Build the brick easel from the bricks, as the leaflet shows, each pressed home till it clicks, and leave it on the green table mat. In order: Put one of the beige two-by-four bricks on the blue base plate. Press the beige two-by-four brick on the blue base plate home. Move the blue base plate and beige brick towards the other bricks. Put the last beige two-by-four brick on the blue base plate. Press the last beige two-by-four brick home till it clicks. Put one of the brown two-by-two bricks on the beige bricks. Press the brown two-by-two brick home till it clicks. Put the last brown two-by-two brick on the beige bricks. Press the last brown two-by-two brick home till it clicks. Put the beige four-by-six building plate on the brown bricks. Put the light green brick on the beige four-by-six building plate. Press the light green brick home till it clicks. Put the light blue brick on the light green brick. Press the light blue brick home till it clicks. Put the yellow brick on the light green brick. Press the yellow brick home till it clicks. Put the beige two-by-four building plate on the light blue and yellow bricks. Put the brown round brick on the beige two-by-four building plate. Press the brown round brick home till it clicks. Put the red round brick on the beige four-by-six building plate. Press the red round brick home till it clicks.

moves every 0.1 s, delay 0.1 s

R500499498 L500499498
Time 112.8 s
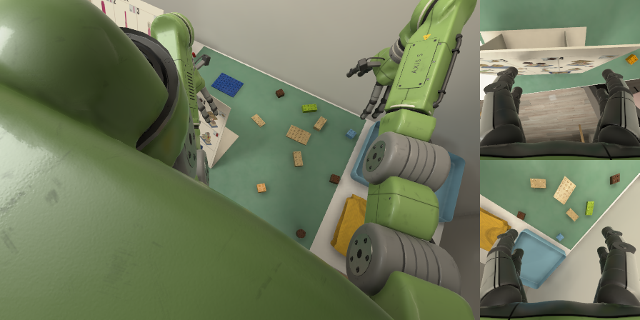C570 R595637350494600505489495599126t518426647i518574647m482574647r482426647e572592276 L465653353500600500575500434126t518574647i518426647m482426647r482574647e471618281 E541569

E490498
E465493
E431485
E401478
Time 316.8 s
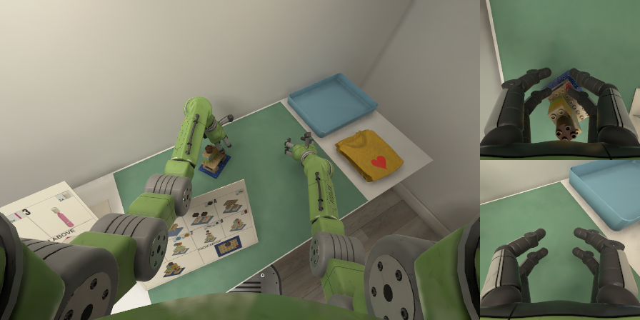C561 R563700379493557582600500508043t519471646i518529646m482529646r482471647e554634258 L485696377528595513542500409027t518521647i518479647m482479646r482521646e458629293 E500560

L498509498
L498509497
L498509497
L498509497r500502503
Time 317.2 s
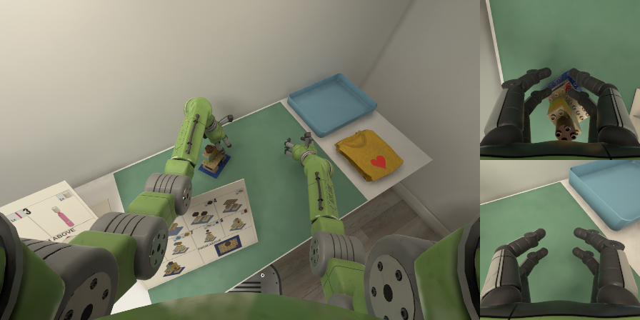C561 R563700380493557582600501508043t519471646i518529646m482529646r482471647e554634259 L485697378528595513542500409027t518521647i518479647m482479646r482521645e458629294 E500560

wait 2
L498506497r500502504
L499503498
L499499499
L500495498
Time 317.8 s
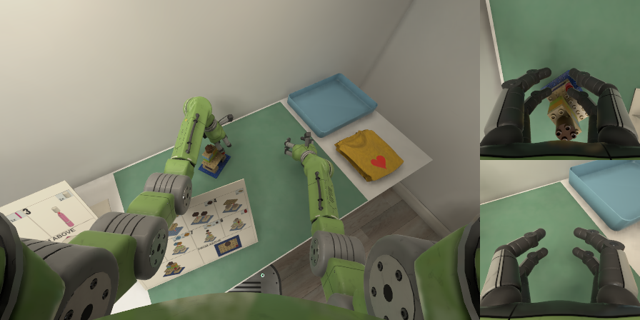C561 R563700380493557582600501508043t519471646i518529646m482529646r482471647e554634259 L484696378528595512542500409027t518521647i518479647m482479646r482521646e458629294 E500560

L505490497
L511485495r500501500
L516485493r500499499
L517490491r500499498
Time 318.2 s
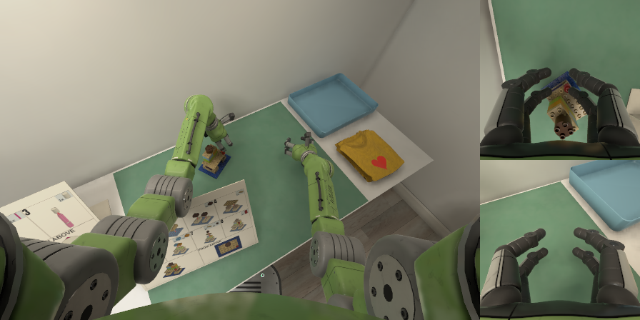C561 R563700379493557582600500508043t519471646i518529646m482529646r482471647e554634257 L487692376528595513542500409027t518521647i518479647m482479646r482523649e459629291 E500560

L512495494
hold
L500499500
hold
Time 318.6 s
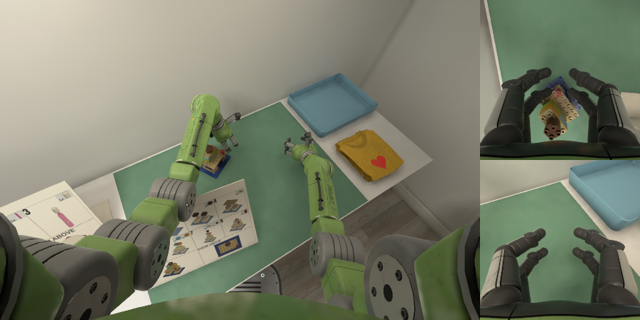C561 R563700379493557582600501508043t519471646i518529646m482529646r482471647e554634258 L492690375527595513542500409027t518521647i518479647m482479646r482522647e460630290 E500560

L498497499t500503500i500498500m500498501r500502500
L495489498t500508500i500492500m500492501r500508500
L492479499t500513500i500487500m500487500r500513500
L487468499t500516500i500484500m500483500r500516500
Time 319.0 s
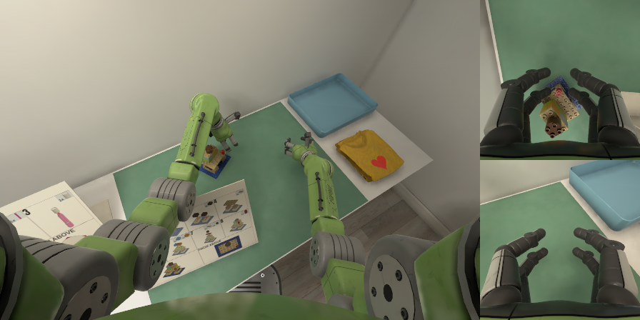C561 R563700379493557582600500508043t519471646i518529646m482529646r482471647e554634258 L491688374528595513542500409033t518525647i518476647m482476647r482524647e460630290 E500560

L484459499t500517500i500482500m500482500r500517500e494495503
L482454499t500514500i500485500m500485500r500514500e494492506
L480453499e493489509
L481455500
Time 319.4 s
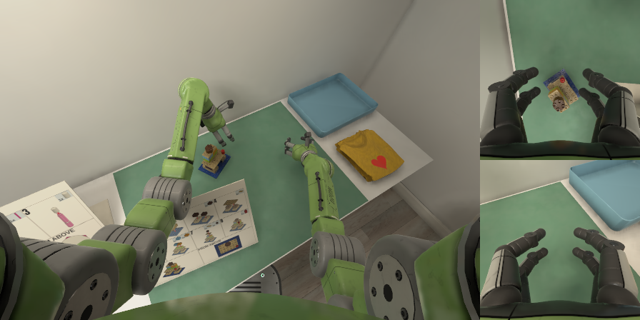C561 R563700379493557582600500508043t519471646i518529646m482529646r482471647e554634258 L485672374528595514542501409073t518545647i518456647m482456647r482543647e458628291 E500560

L483459499
L487467499
L491477499
L495488499
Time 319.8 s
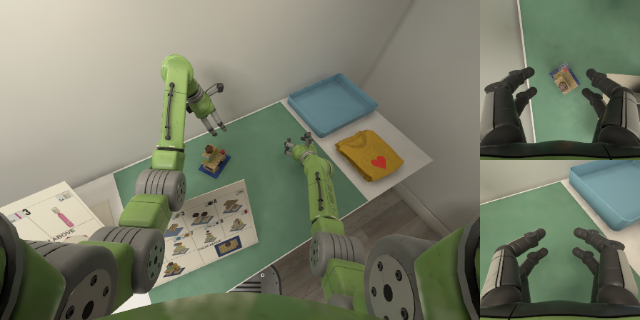C561 R563700379493557582600500508043t519471646i518529646m482529646r482471647e554634258 L478655375528595514542500409081t518548647i518452647m482452647r482547647e455622294 E500560

hold
hold
hold
hold
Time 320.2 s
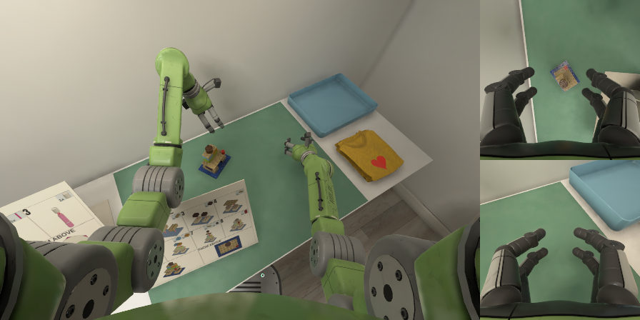C561 R563700379493557582600500508043t519471646i518529646m482529646r482471647e554634258 L477653375528595513542500409081t518548647i518452647m482452647r482547647e455621294 E500560

hold
L500500498
hold
hold
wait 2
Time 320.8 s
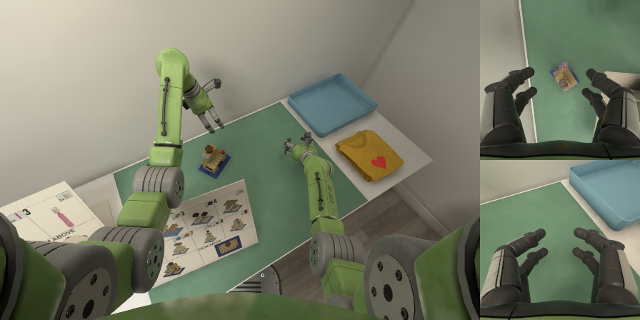C561 R563700379493557582600500508043t519471646i518529646m482529646r482471647e554634258 L477653374528595513542500409081t518548647i518452647m482452647r482547647e455621294 E500560

hold
hold
hold
hold
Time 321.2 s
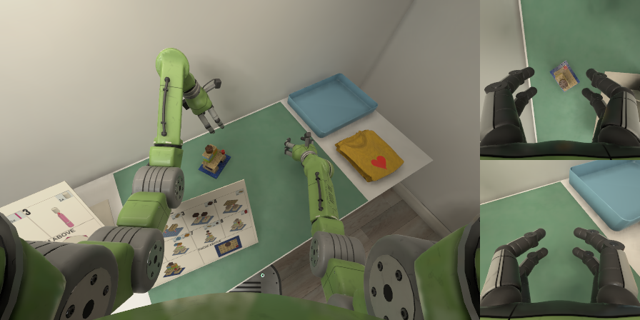C561 R563700379493557582600500508043t519471646i518529646m482529646r482471647e554634258 L477653374528595513542500409081t518548647i518452647m482452647r482547647e455621294 E500560

hold
hold
hold
hold
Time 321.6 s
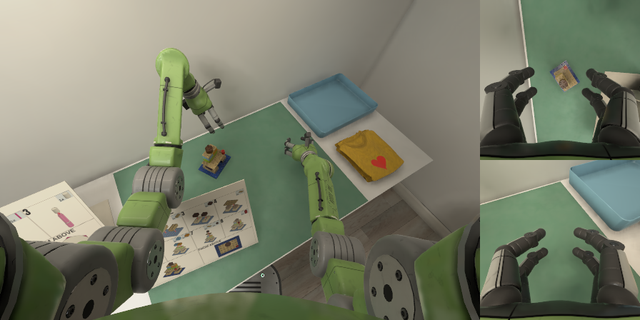C561 R563700379493557582600500508043t519471646i518529646m482529646r482471647e554634258 L477653374528595513542500409081t518548647i518452647m482452647r482547647e455621294 E500560

done
